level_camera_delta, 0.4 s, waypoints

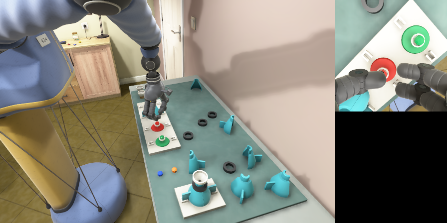R -76 539 736, 3 100 -1, -55 1 -83, 13, tips 0 -18 159, 15 17 160, -15 17 160. Base. Camera 668, -3 58 82, 100 6 0

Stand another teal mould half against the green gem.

R592500380501528501501t500500499i500500500m500500500 B500500500
